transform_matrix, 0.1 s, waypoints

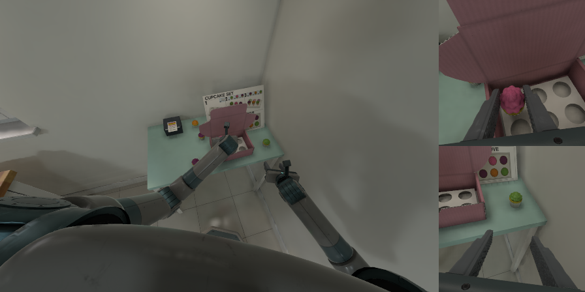R 539 -191 138, 76 6 -64, 7 -100 -1, 69. L 660 111 138, 67 24 -71, 33 -94 0, 41. Base. Head 11 54. Camera 125 13 825, 57 12 -81, 20 -98 0
right matrix: 0.644 0.066 0.762 0.539 0.036 -0.998 0.056 -0.191 0.764 -0.009 -0.645 0.138; gripper: 0.069
left matrix: 0.668 0.331 0.666 0.660 0.233 -0.944 0.235 0.111 0.706 -0.002 -0.708 0.138; gripper: 0.041
base: 0.000 0.000 0.000
head: 0.201 0.951

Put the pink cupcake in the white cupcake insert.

right matrix: 0.640 0.027 0.768 0.530 0.016 -1.000 0.022 -0.220 0.768 -0.001 -0.640 0.136
left matrix: 0.678 0.290 0.676 0.702 0.209 -0.957 0.201 0.055 0.705 0.005 -0.709 0.134; gripper: 0.040
base: 0.000 0.000 -0.001
head: 0.198 0.951
